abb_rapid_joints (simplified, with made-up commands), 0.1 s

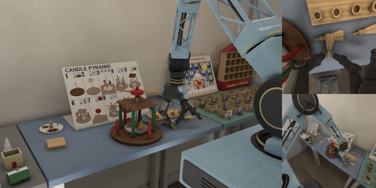R joints 5 41 -16 109 20 32 71, 657 -182 44, 0 0 -100, -26 -97 0, 22, tips 0 -24 176, 30 124 157, 0 22 178, -30 125 156. Torso joints 454. Camera -199 604 534, 78 -54 -30, -56 -83 3
MoveAbsJ [4.7,41.3,-15.7,109.5,20.0,32.0,71.1], v10, fine, tool0;
g_MoveTo 22.5;
Set_thumb [0.0,-24.0,175.7];
Set_index [30.3,124.3,157.0];
Set_middle [0.0,21.7,178.1];
Set_ring [-30.3,125.2,156.4];
Set_torso [454.2];

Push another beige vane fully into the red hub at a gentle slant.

MoveAbsJ [4.8,41.5,-15.5,109.6,20.1,31.6,70.9], v10, fine, tool0;
Set_thumb [0.0,-23.9,175.9];
Set_index [30.3,124.3,156.9];
Set_middle [0.0,21.7,178.3];
Set_ring [-30.3,125.3,156.3];
